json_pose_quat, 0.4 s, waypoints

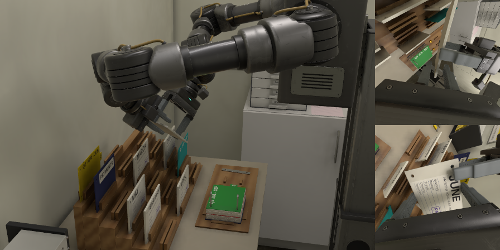R 460 2 273, 41 55 -73, 44 59 68, 104. L 454 58 301, -44 -58 -68, -41 -55 73, 28. Base. Camera 101 1290 830, 21 -90 -38, -98 -22 0
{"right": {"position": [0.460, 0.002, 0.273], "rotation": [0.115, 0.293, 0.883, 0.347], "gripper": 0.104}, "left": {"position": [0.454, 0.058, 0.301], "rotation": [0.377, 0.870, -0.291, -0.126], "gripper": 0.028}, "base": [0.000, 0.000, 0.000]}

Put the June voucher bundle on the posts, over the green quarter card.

{"right": {"position": [0.441, 0.001, 0.257], "rotation": [0.106, 0.341, 0.880, 0.314], "gripper": 0.094}, "left": {"position": [0.470, 0.083, 0.322], "rotation": [0.361, 0.870, -0.313, -0.120]}}
